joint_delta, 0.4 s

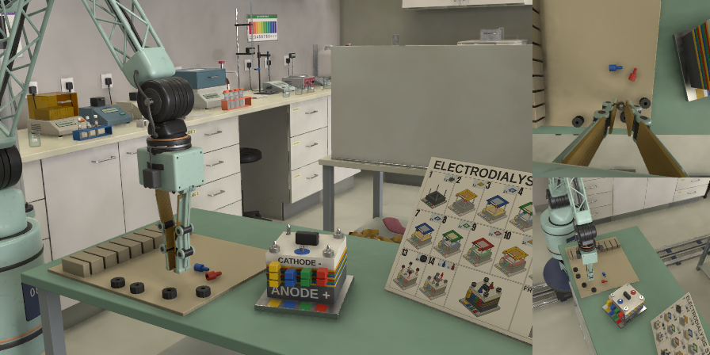R joints 24 27 118 0 34 -82, 617 -259 922, 1 0 -100, 85 -53 1, 19. Torso joints 36. Base. Camera 1005 -1465 1397, -15 96 -23, 99 15 -3

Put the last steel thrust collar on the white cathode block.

R457500387498619545497 B500500500
